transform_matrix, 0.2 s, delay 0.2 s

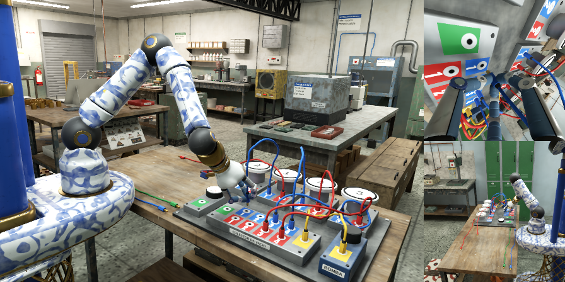R 368 -394 956, 61 -20 -77, 73 -24 64, 9, tips 0 -12 143, 11 6 145, -11 6 145. Base. Camera -363 -860 1363, 74 62 -26, 65 -76 3
matrix: 0.316 0.726 0.611 0.368 0.949 -0.243 -0.202 -0.394 0.002 0.644 -0.765 0.956; gripper: 0.009; thumb: 0.000 -0.012 0.143; index: 0.011 0.006 0.145; middle: -0.011 0.006 0.145
base: 0.000 0.000 0.000

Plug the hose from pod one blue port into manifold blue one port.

matrix: 0.319 0.724 0.612 0.369 0.948 -0.243 -0.206 -0.396 0.000 0.645 -0.764 0.952; gripper: 0.012; thumb: 0.000 -0.003 0.138; index: -0.020 -0.004 0.122; middle: 0.019 -0.005 0.123
